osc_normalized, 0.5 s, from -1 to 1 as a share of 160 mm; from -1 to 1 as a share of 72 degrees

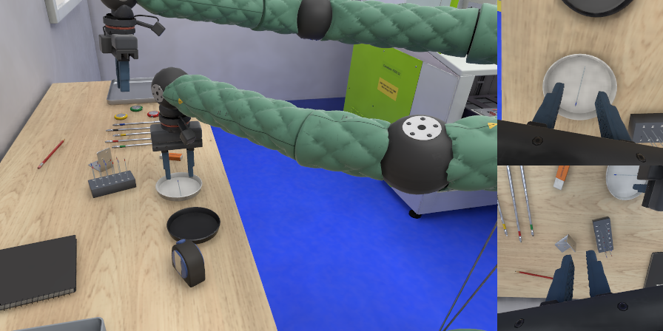R 1027 -466 237, 8 2 -100, -29 96 0, 18. L 916 -338 58, 0 0 -100, 100 3 0, 42. Camera 936 465 541, -20 -84 -51, -98 22 2

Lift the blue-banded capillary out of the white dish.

[0.006, 0.013, 0.005, 0.000, 0.000, 0.001, 0.68, 0.001, 0.011, 0.005, 0.000, 0.000, 0.001, 0.23]
